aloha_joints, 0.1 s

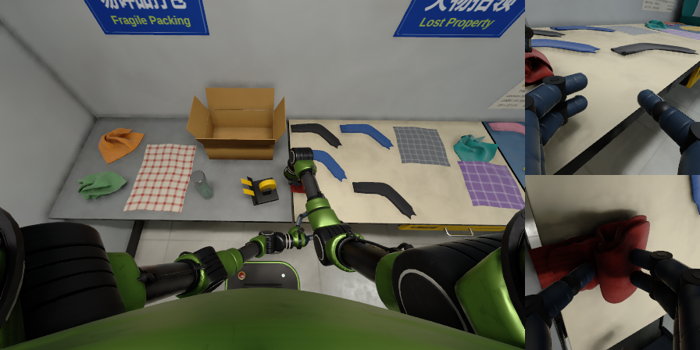R joints -9 12 73 10 -84 96, 531 -198 846, 1 -50 -87, 3 -87 50, 32, tips 0 -26 146, 12 24 147, -12 24 147. L joints -55 6 39 134 -50 -56, 350 -233 846, 67 -74 -9, -74 -67 0, 46, tips 0 32 145, 12 -31 147, -12 -31 146. Torso joints 760. Base. Head 0 62. Camera 97 -1 1747, 47 0 -88, 0 -100 0
[-0.951, 0.113, 0.676, 2.344, -0.878, -0.986, 0.37, 0.000, 0.032, 0.145, 0.012, -0.031, 0.147, -0.012, -0.031, 0.146, -0.163, 0.215, 1.267, 0.175, -1.464, 1.680, 0.26, 0.000, -0.026, 0.146, 0.012, 0.024, 0.147, -0.012, 0.024, 0.147, 0.760, 0.000, 0.000, 0.000, 0.000, 1.084]

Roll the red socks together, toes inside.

[-0.951, 0.113, 0.676, 2.345, -0.878, -0.986, 0.37, 0.000, 0.032, 0.145, 0.012, -0.031, 0.147, -0.012, -0.031, 0.146, -0.086, 0.202, 1.301, 0.368, -1.490, 1.593, 0.35, 0.000, -0.031, 0.145, 0.012, 0.029, 0.147, -0.012, 0.030, 0.147, 0.760, 0.000, 0.000, 0.000, 0.003, 1.083]
